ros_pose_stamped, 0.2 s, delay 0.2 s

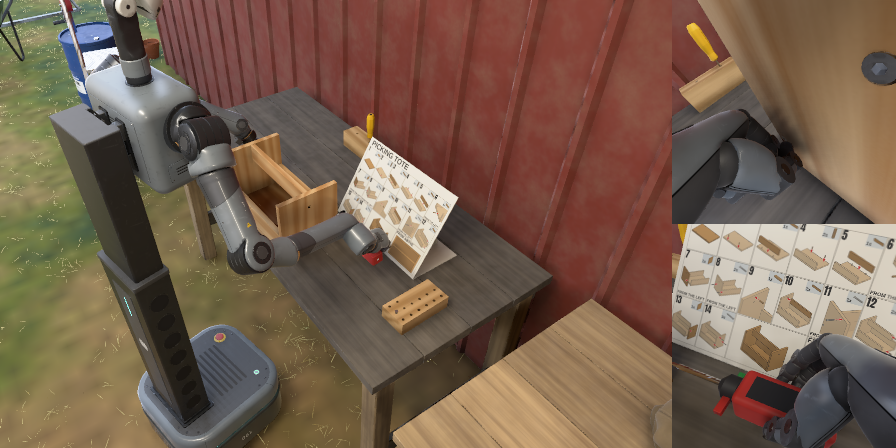R 479 -376 854, 10 43 -90, 98 -17 2, 35, tips 16 19 124, 26 71 125, 6 72 124, -15 72 120. L 560 212 826, -15 -20 -97, -83 56 1, 0, tips 37 -65 101, 25 -45 64, 6 -41 65, -13 -38 59. Base. Camera -480 -1200 2048, 53 54 -66, 70 -71 -1
right_pose: {position: {x: 0.4785, y: -0.3761, z: 0.8544}, orientation: {x: -0.744, y: -0.628, z: -0.182, w: 0.137}}
right_gripper: {position: 0.0351}
right_thumb: {thumb_x: 0.0164, thumb_y: 0.0195, thumb_z: 0.1236}
right_index: {index_x: 0.0257, index_y: 0.0707, index_z: 0.1246}
right_middle: {middle_x: 0.0056, middle_y: 0.0715, middle_z: 0.1237}
right_ring: {ring_x: -0.0149, ring_y: 0.0722, ring_z: 0.1201}
left_pose: {position: {x: 0.5595, y: 0.2120, z: 0.8260}, orientation: {x: 0.464, y: -0.877, z: 0.052, w: 0.113}}
left_gripper: {position: 0.0000}
left_thumb: {thumb_x: 0.0368, thumb_y: -0.0649, thumb_z: 0.1014}
left_index: {index_x: 0.0250, index_y: -0.0446, index_z: 0.0639}
left_middle: {middle_x: 0.0056, middle_y: -0.0406, middle_z: 0.0646}
left_ring: {ring_x: -0.0130, ring_y: -0.0378, ring_z: 0.0593}
base: {forward: 0.0000, left: 0.0000, turn_left: 0.000}

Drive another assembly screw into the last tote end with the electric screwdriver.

right_pose: {position: {x: 0.4785, y: -0.3716, z: 0.8553}, orientation: {x: -0.744, y: -0.628, z: -0.179, w: 0.146}}
right_gripper: {position: 0.0200}
right_thumb: {thumb_x: 0.0261, thumb_y: 0.0728, thumb_z: 0.0975}
right_index: {index_x: 0.0229, index_y: 0.0388, index_z: 0.1124}
right_middle: {middle_x: 0.0056, middle_y: 0.0539, middle_z: 0.1171}
right_ring: {ring_x: -0.0169, ring_y: 0.0671, ring_z: 0.1192}
left_pose: {position: {x: 0.5590, y: 0.2090, z: 0.8268}, orientation: {x: 0.462, y: -0.878, z: 0.053, w: 0.113}}
left_gripper: {position: 0.0006}
left_thumb: {thumb_x: 0.0367, thumb_y: -0.0691, thumb_z: 0.0975}
left_index: {index_x: 0.0249, index_y: -0.0439, index_z: 0.0644}
left_middle: {middle_x: 0.0056, middle_y: -0.0408, middle_z: 0.0642}
left_ring: {ring_x: -0.0128, ring_y: -0.0379, ring_z: 0.0593}
